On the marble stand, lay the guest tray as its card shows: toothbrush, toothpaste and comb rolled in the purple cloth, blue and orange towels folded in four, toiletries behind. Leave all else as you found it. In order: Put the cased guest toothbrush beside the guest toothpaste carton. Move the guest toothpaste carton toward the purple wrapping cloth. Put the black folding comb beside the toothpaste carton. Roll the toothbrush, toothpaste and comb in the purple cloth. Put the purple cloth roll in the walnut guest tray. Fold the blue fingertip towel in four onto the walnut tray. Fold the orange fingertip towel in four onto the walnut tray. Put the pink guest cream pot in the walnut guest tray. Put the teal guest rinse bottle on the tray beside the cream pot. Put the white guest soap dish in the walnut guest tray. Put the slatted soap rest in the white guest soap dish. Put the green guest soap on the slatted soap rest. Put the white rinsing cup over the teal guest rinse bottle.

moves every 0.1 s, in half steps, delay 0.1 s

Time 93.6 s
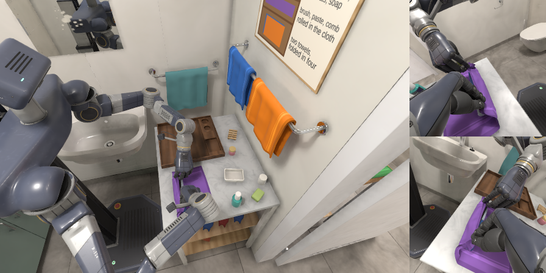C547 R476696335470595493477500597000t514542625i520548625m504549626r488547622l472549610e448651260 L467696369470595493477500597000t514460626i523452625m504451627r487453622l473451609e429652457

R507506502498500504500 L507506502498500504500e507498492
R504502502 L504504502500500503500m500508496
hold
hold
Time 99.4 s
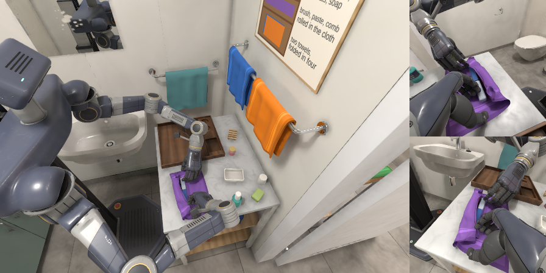C547 R485704333456589490477500597044t515517624i521576626m504576625r488577622l472578609e455653269 L473703376456589490477500597044t515482624i521423625m504424625r488424622l473421609e430656453

R505486503i500500499 L508484504
R513478507e513482510 L517478505e512480493
R518474509500500497500i500501500 L522478505500500497500
R524480511501500494500 L529484507501500494500
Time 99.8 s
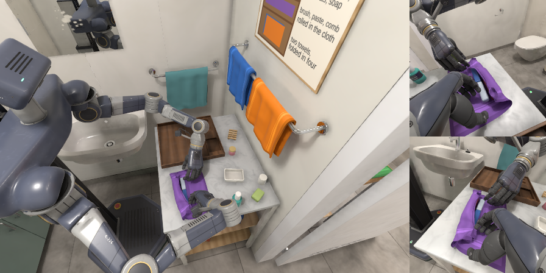C547 R487701334456589490477500597044t515517625i521575625m504576625r488577622l472578609e457650271 L476700376456589490477500597044t515482624i521423625m504424625r488424622l473421609e433652452

R528488513502500493500 L533492509502500493500
R534494516502500490500 L537498511504500492500
R535496518501500489500 L539498510502500490500
R534496519503500487500 L538498508503500487500
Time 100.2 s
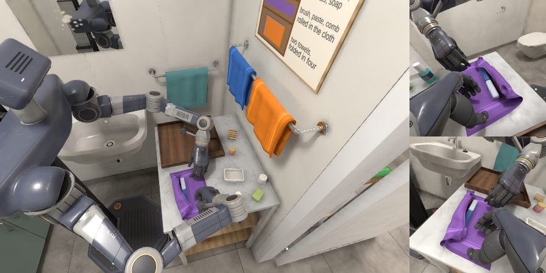C547 R495699337461592491477500597044t515517625i521576625m504576625r488577622l472578609e460648275 L484698378461592491477500597044t515482624i521423625m504424625r488424622l473421609e436650448

R531496519503500487500 L533498506503500487500
R524498517502500490500e512486518 L527498504501500489500
R516498513502500493500e510490515 L519498505501500492500
R508498507501500494500
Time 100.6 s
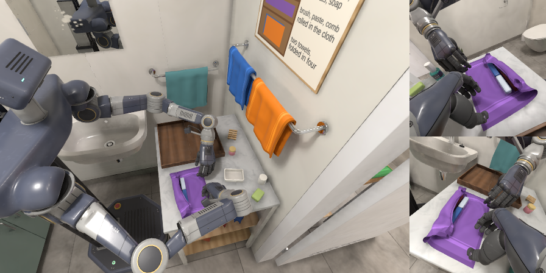C547 R501699341468595493477500597044t515517625i521576625m504576625r487577622l472578609e463646279 L492698380469595493477500597044t515482624i521423625m504424625r488424622l473421609e437649446

L501500502
hold
hold
hold
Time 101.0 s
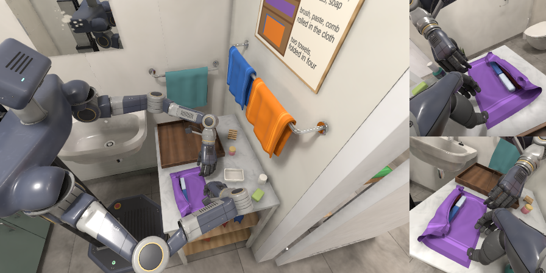C547 R502699341470595493477500597044t515517625i521576625m504576625r488577622l472578609e463647279 L493698380470595493477500597044t515482624i521423625m504424625r488424622l473421609e437649446

hold
L489492493501498494500
L480484485504496489500e490490523
L471478477505494483500e485488533
L465474469504492479500e484488534
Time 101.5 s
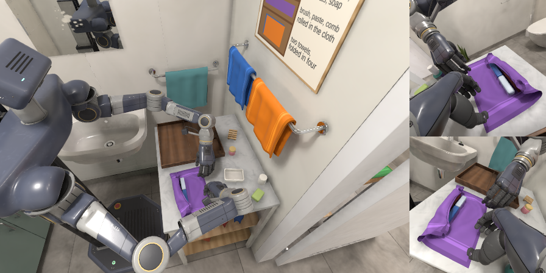C547 R502699341470595493477500597044t515517625i521576625m504576625r487577622l472578609e463647279 L490696377477597494475500597044t515482624i521423625m504424625r488424622l473421609e435647451

L458474464504492476500e482484535
L454476462506490475500
L453484464506488475500
L451490462507488474500
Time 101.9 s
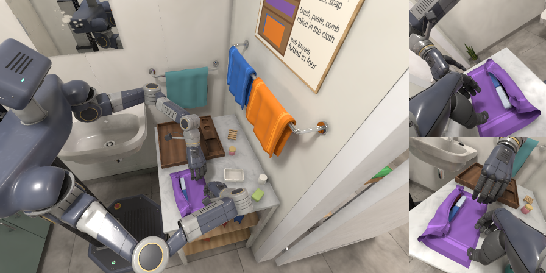C547 R502699341470595493477500597044t515517625i521576625m504576625r487577622l472578609e463647279 L481691369496600498467501595044t515482624i521424625m504424625r488424622l473421609e431643458

L446498462509486472500
L442502460510484471500
L442508460510484471500e517468483
L450510463508484475500e523484471
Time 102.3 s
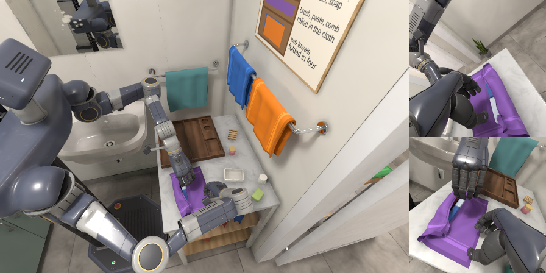C547 R502699341470595493477500597044t515517625i521576625m504576625r488577622l472578609e463647279 L470692361517598506457502591044t515482624i521424625m504424625r488424622l473421609e433635457

L468514477505488483500
L484518490502494490500
L493522498
L498524501
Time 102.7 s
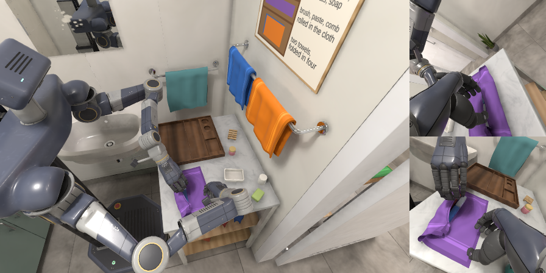C547 R502699341470595493477500597044t515517625i521576625m504576625r488577622l472578609e463647279 L466696357525596510453503588044t515482624i521424625m504424625r488424622l473421609e435638453

L500516500
hold
L498500501
hold
hold
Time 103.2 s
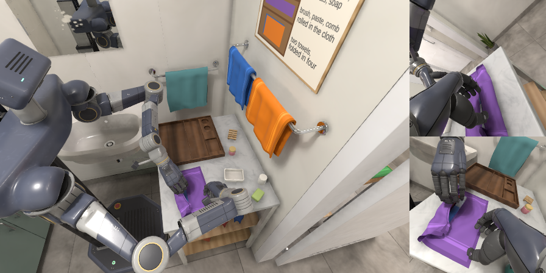C547 R502699341470595493477500597044t515517625i521576625m504576625r487577622l472578609e463647279 L467698357525596509453503588044t515482624i521424625m504424625r488424622l473421609e435640453

L498500501
L501502502
L504502502
L507502502
L508502504
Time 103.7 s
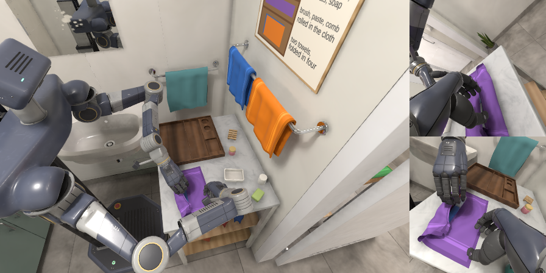C547 R502699341470595493477500597044t515517625i521576625m504576625r488577622l472578609e463647279 L468699358525596510453503588044t515482624i521424625m504424625r488424622l473421609e435640453

L508500504
L508500504
L510500502
L510502502
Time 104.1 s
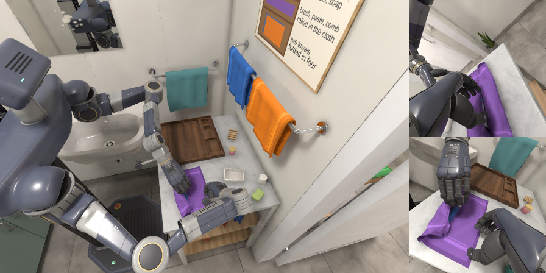C547 R502699341470595493477500597044t515517625i521576625m504576625r487577622l472578609e463647279 L470699358525596509453503588044t515482624i521424625m504424625r488424622l473421609e435640454

L508502504e502492499
L507504502
L507504502
L507506502
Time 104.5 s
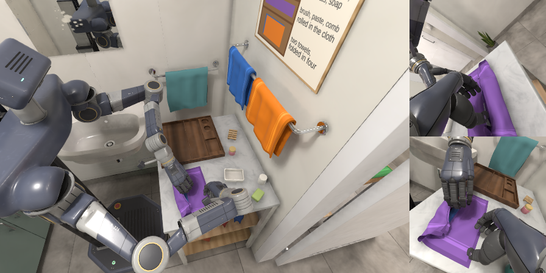C547 R502699341470595493477500597044t515517625i521576625m504576625r487577622l472578609e463647279 L473700358525596509453503588044t515482624i521424625m504424625r488424622l473421609e435639453

L505508503
L505508503
L507506502
L507504502
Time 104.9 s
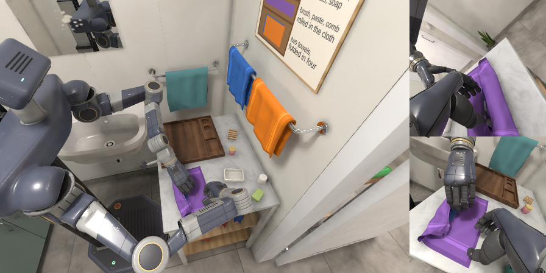C547 R502699341470595493477500597044t515517625i521576625m504576625r487577622l472578609e463647279 L475702359525596510453503588044t515482624i521424625m504424625r488424622l473421609e435640453

L507502502
L507502502
L507500502
L505500503
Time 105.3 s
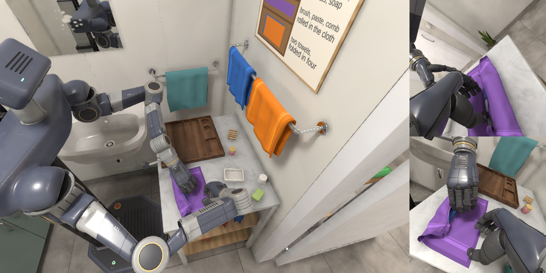C547 R502699341470595493477500597044t515517625i521576625m504576625r488577622l472578609e463647279 L476703359524596510453503588044t515482624i521424625m504424625r488424622l473421609e435640453

L503498503
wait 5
L497500500
hold
hold
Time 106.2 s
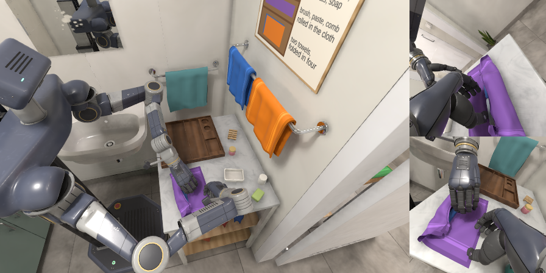C547 R502699341470595493477500597044t515517625i521576625m504576625r487577622l472578609e463647279 L477703360525596509453503588044t515482624i521424625m504424625r488424622l473421609e435640453

hold
L499490506498502504500
R498498501500500497500 L503478510498506507500
L508468517496508511500
R498498501502500496500 L509466521496510514500
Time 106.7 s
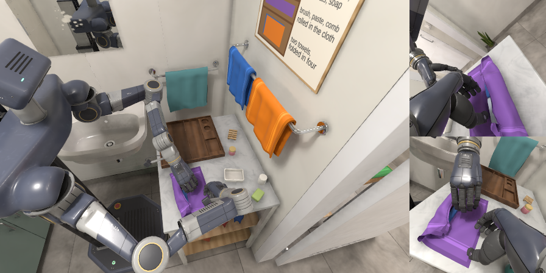C547 R502699341471595493477500597044t515517625i521576625m504576625r488577622l472578609e463647279 L477700361521597508455503589044t515482624i521424625m504424625r488424622l473421609e434636455

R498498501501500494500 L514476527495512517500
R498498501501500494500 L520488531494514521500e490502513
R498498501501500494500 L525496534493514523500e495518504
R498500501501500494500 L528498534493514523500e497528500
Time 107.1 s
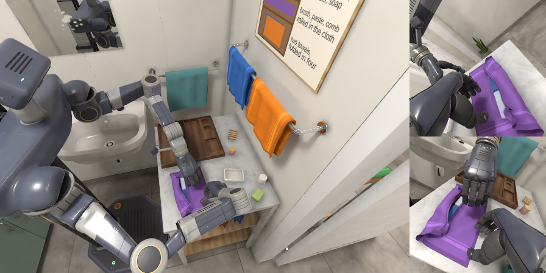C547 R503698341474596494477500597044t515517625i521576625m504576625r487577622l472578609e462647277 L481696367508600502464501593044t515482624i521424625m504424625r488424622l473421609e432635458

R498500501502500496500 L530502535493512523500
R498498501502500496500 L535506536495512522500
R500498500502500496500 L535508536494512521500
R500498500502500496500 L534508532495510519500
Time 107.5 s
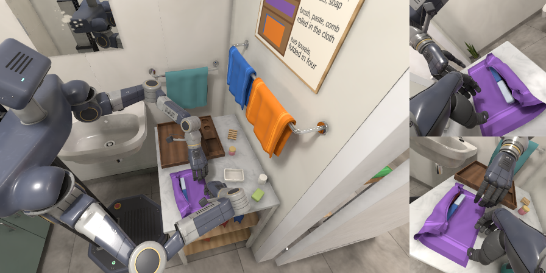C547 R503699342478597495477500597044t515517625i521576625m504576625r488577622l472578609e461647276 L488697374491600498472500596044t515482624i521424625m504424625r488424622l473421609e434642455

R498498501500500497500 L529510526497506515500
L521508519498504510500
L509504511499502506500
hold
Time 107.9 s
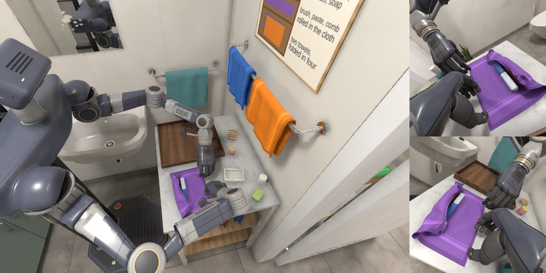C547 R503699342479598495477500597044t515517625i521576625m504576625r487577622l472578609e461647276 L494698379480598495477500597044t515482624i521424625m504424625r488424622l473421609e436644450

R497498500
hold
hold
Lt500503501i499496502m500504498r500501500
Lt499512501i497486502m500520487r500512496l501507499
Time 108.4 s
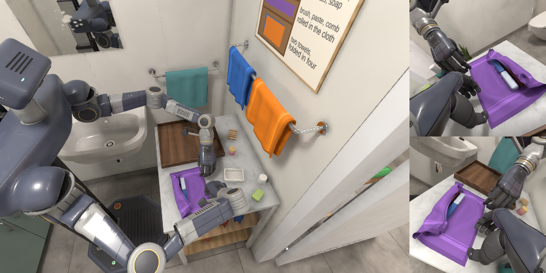C547 R503699342479598495477500597044t515517625i521576625m504576625r488577622l472578609e461647275 L494699379480598496477500597045t515483625i521422625m504424625r488424622l473421609e436644450

Lt500522500i496481500m501528471r501532475l504526491
Lt500525498i495477497m502527458r502535456l506539470
Lt500519498m502513464r501521456l505531457
Lt500510498i498491498m501505482r501506472l501513463
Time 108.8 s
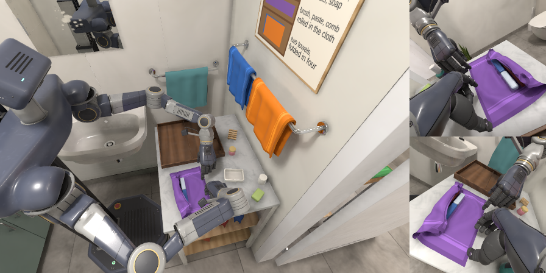C547 R503699342479598495477500597044t515517625i521576625m504576625r488577622l472578609e461647276 L494698379480598496477499597067t515509624i516397625m506456583r489460580l479460581e436644450

Lm501502493r500500490l500502482
Lm500500497r500500498l501500495
Lm500499497r500500498l501500498
Rt500497501i500504501m500496498r500499499
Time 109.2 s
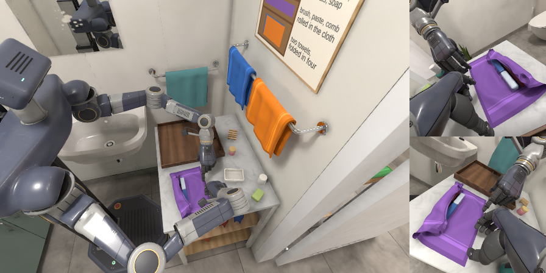C547 R503699342479598495477500597044t515517625i521576625m504576625r487577622l472578609e461647276 L494698379480598496477500597072t515512623i515394624m506457575r490460570l479462563e436644450

Rt500488501i498514501m500482488r500486494l501494500 Ll500500498
Rt500478500i496522500m501470469r501470478l504474491 Lr500500498
Rt500476498i495521498m502473460r502467459l507460470 Ll500500499
Rt500482497i496516497m502486466r503480455l505469455 Ll500499499
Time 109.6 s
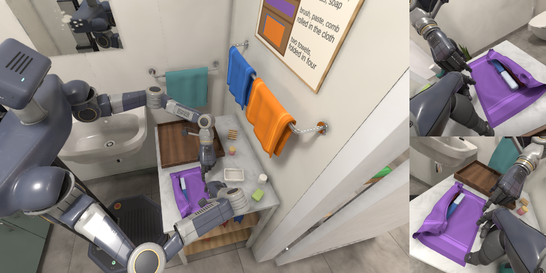C547 R503699342479598495477500597060t515497625i517598626m505547596r489547599l477551599e461647276 L494699379480598496477500597072t515512623i515394624m506456575r490461567l479462561e436644450

Rr502492471 Lr500499499
Rm500498493l500500480
Rm500500495r500500497l500502495
Rr500501496l500501497
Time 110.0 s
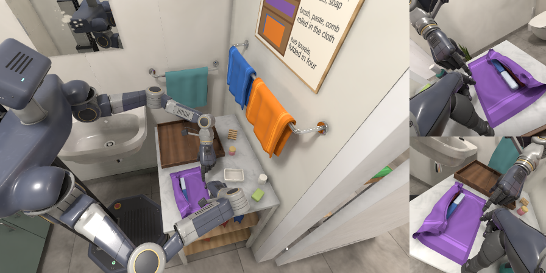C547 R503699342479598495477500597071t515488623i515606624m506543577r490539570l479539561e461647275 L494699379480598496477499597072t515512623i515394624m506456575r490460566l478461560e436644450

hold
Rt500512502i500494502 Lt500494502i500506502
R498500501t500518502i500488502 Lt500488502i500511502
R498502501t500516501i500488501 L497502503t500489501i500512501
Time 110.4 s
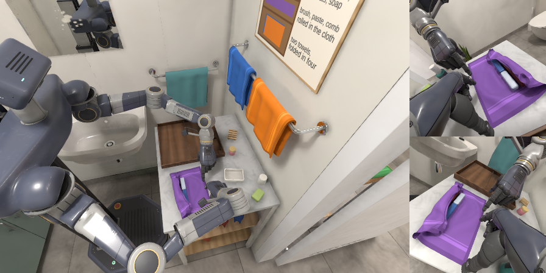C547 R503699342479598495477500597059t515498624i515600626m506543574r490541567l478539560e461647276 L494699379480598496477499597064t515507625i515400626m506456575r490460566l478461560e436644450

R497504500t500511500i500488500 L498504501t500489500i500511500
R497504500t500511500i500490500 L497504500t500491499i500510499
R497504500t500513500i500488500 L497504500t500490500i500511500
R496506501t500507500i500489500 L497506500t500488500i500512500
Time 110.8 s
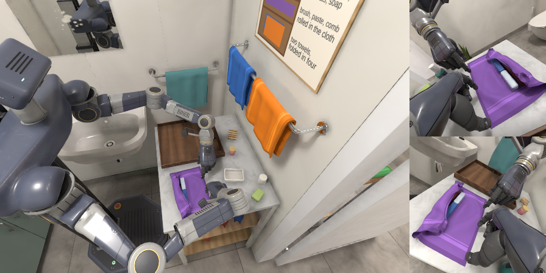C547 R503700342479598495477500597036t515513625i515585626m506543574r490540567l478539560e461648276 L494700379480598496477500597043t515494624i515415625m506456575r490460566l478461560e436645450

R497506503t500503500i500490500 L498506501t500488500i500511500
R498506501t500502500i500495500 L498506501t500490500i500505500
R498506501i500496500 L497506500t500498500i500503500
R497506500t500499500i500499500 L497506500t500498500
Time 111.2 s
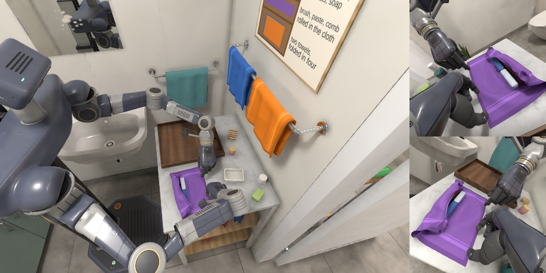C547 R503702342479598495477500597027t515517625i515576626m506543574r490540567l478539560e461649276 L494701379480598496477500597027t515482625i515424625m506456575r490460566l478461560e436646449

R497506500t500503499i500494499m500500499r500500499l500500499 L496506501i500504500e503498497
R497504500t500502500i500499500m500501500 L497506503t500499500i500501500
R498504501t500502500m500500501 L498504501t500499500
R498504501m500500501 L498504501
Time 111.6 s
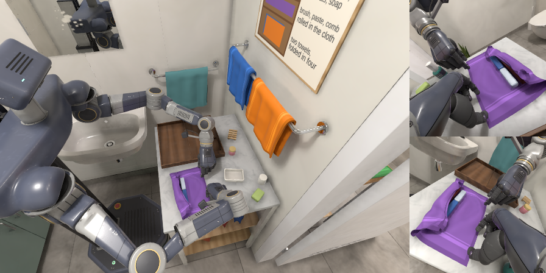C547 R503703342479598495477500597024t515519624i515573625m506544574r490540566l478539559e461649276 L494703380480598496477499597026t515482625i516426625m506456575r490460566l478461560e436646449

L497502500
R497500500 L497502500
R497500500
hold
